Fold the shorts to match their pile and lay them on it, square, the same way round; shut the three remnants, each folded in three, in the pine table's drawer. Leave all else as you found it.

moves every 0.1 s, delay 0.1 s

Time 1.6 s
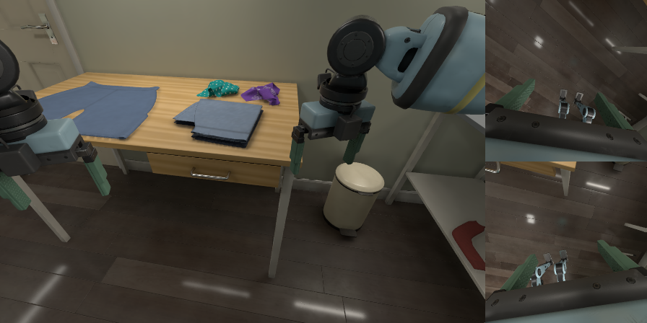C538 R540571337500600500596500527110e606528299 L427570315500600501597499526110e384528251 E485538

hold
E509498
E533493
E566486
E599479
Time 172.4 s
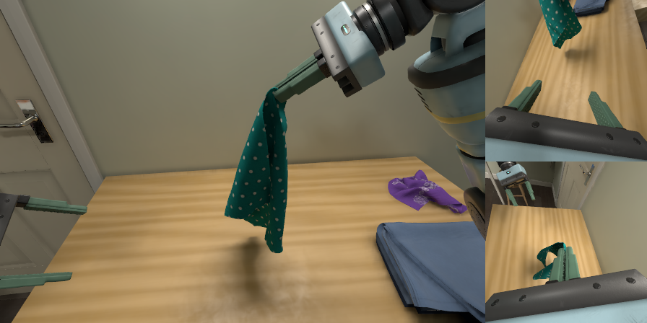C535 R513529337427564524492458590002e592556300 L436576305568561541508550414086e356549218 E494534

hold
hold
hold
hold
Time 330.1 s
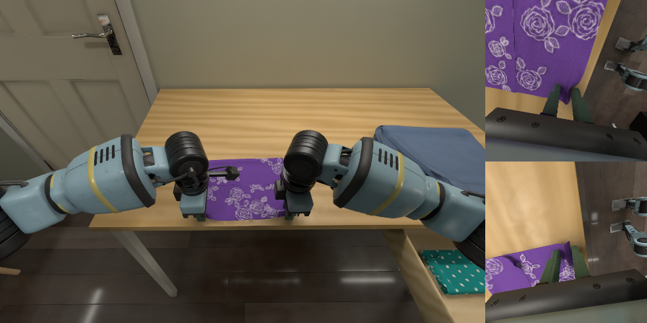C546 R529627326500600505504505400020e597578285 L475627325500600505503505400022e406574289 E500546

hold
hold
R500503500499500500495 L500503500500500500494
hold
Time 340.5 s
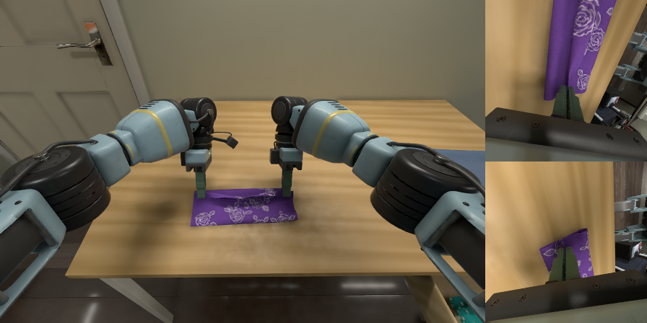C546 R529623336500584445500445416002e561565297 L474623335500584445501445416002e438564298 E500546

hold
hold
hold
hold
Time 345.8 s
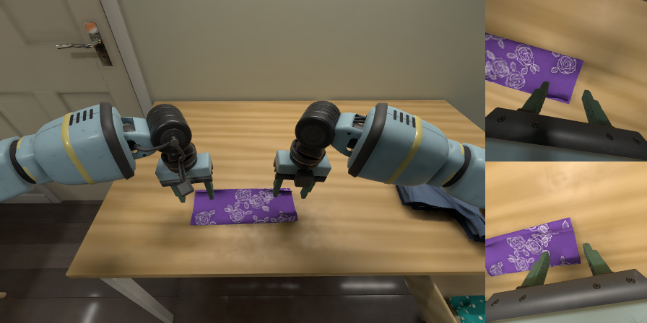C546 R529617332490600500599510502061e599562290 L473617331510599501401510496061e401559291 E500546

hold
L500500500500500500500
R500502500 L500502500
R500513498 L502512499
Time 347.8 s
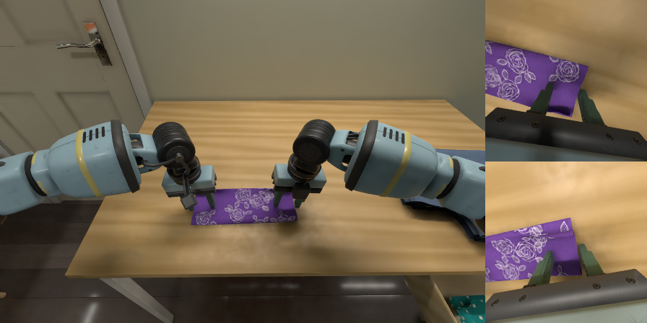C546 R528627331488599500599512503040e599566289 L475626330513599501401513497039e402564290 E500546

R494502500500500504490 L506501501500500497492
R493503500500500504500 L506501501500501497500
R494502499500500504492 L505501500500501497492
R492503499500500504493 L505501500500500497500
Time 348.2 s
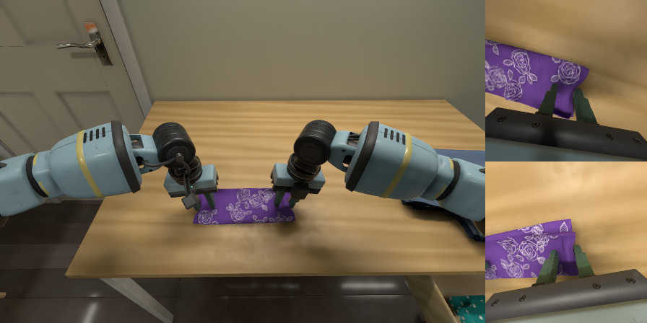C546 R527627332484599500599516503023e599567288 L477626330517599500401517497024e402564290 E500546

R493502500500500504490 L504501501500499497490
R493503500500500504490 L505501501500500497500
R494503500500500504491 L504501501500500497495
R494502500500500503500 L504501500500500497500
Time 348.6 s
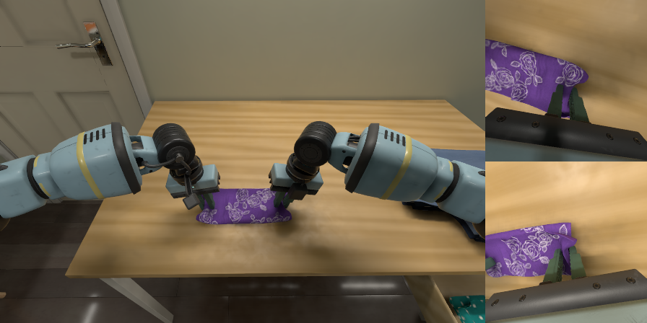C546 R525627331479598500598521503014e599568288 L479626330521598501402521497010e402565290 E500546

R494503500500500503497 L503501500500500497500
L503501500
hold
hold
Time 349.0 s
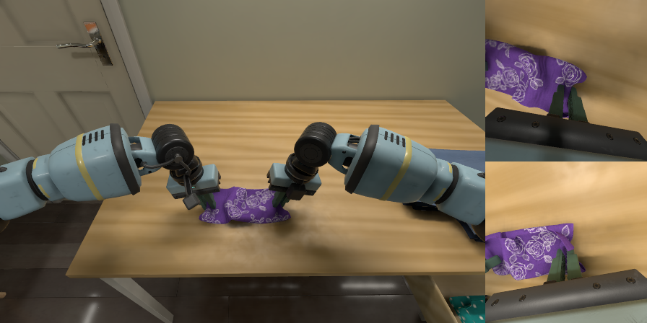C546 R523627331476597500597524503006e600569287 L480626330524597501403524497010e401566289 E500546

R500503499499500500495 L501501501500500500495
L501501501500500499495
R501503500
L500501500500500500500
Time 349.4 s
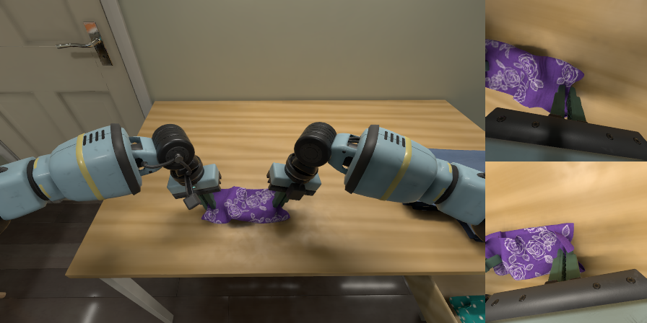C546 R523627331475597499597525503003e599569287 L480626330524597501403524497007e401566289 E500546

hold
hold
R502498500500501501500 L498497500500500498500
R504493500500501503500 L497493500500501496500
R504489500500501505500 L497490499500501495500
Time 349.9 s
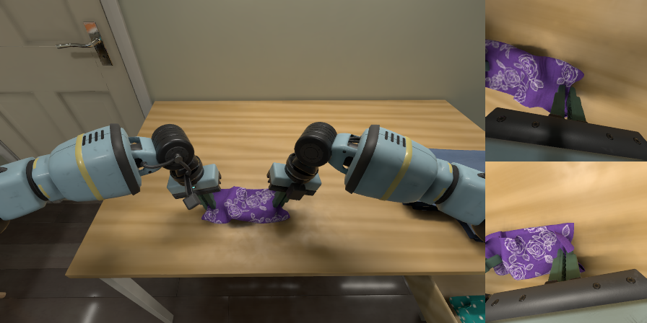C546 R523626331475597499597525503003e600569287 L480626330525597501403525497006e401566289 E500546

R504487500500500505500 L497489499500500495500
R503483498500500504500 L498484498500500496500
R502478497500500504500 L498479497500500496500
R501476496500500504500e509489498 L499476496500500496500
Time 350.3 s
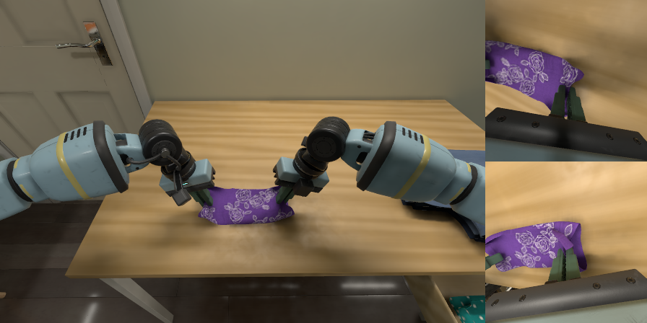C546 R524621331469595500595531502003e604568285 L479620330532595501405532498006e397565287 E500546

R501477496499500504500 L499476495500500496500
R501476496499500504500 L499476496500500496500
R501478496500500504500 L499478496500500496500e492490497
R501486497 L499486498
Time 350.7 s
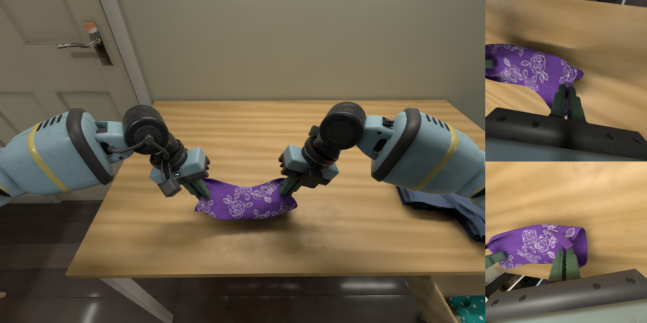C546 R525611329463593499593537502003e607564284 L478610328537593501407537498006e393562286 E500546

R500495499500500501500 L500495498
hold
R500500501
hold
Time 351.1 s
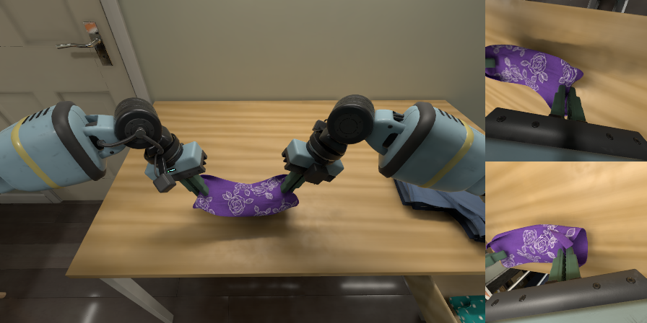C546 R525607328461592499592539502003e609563284 L478607327539592501408539498006e392560285 E500546

hold
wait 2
B498499500
B491495500
B480490500
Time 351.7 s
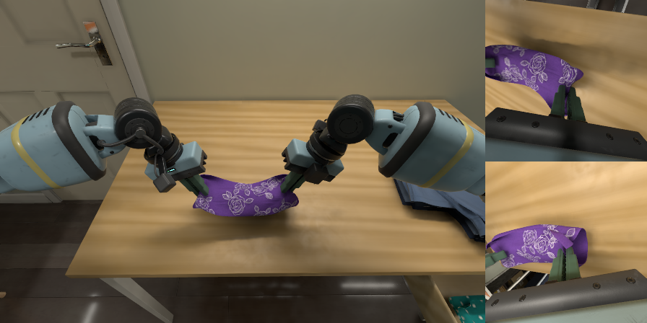C546 R525607328461592499592539502003e609563283 L478607327539592501408539498006e392560285 E500546

B469485500
B460480500
B452476501
B446473501
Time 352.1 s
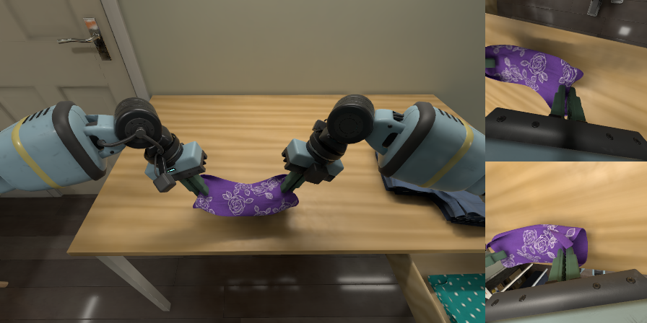C546 R525607328461592499592539502003e609563283 L478607327539592501408539498006e392560285 E500546

B443471501
L500499499 B442470500
B443471500
B446473500
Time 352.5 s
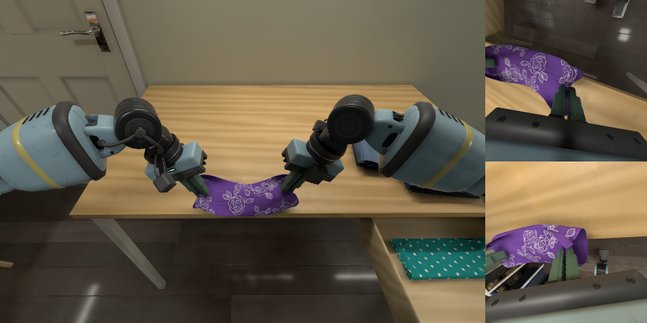C546 R525607328461592499592539502003e607563287 L478607327539592501408539498006e390560288 E500546

B450475501
B457479501
B466483500
B476488500
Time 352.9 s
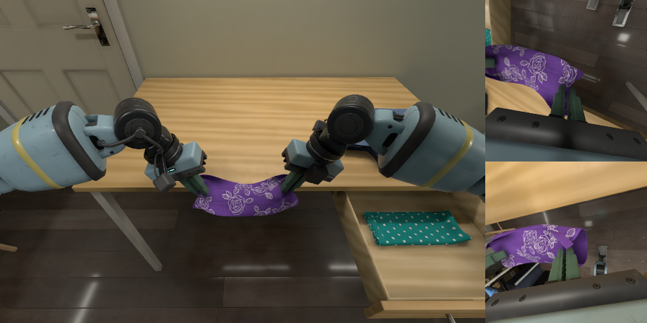C546 R525607329461592500592539502003e607564286 L478606327539592501408539498006e390560288 E500546

B487493500
hold
B500498500
B500495500
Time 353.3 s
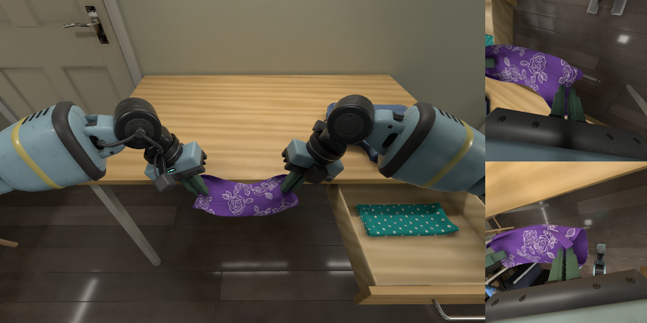C546 R525607329461592500592539502003e609563284 L478607327539592501408539498006e391560285 E500546

B499491500
B499488500
B499486501
B498484501
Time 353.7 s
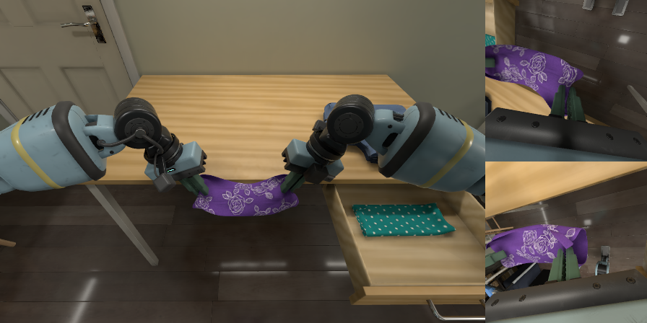C546 R525607329461592500592539502003e608563284 L478607327539592501408539498006e391560285 E500546

R500500500 B498481501
B498478500
B498475500
B498473500
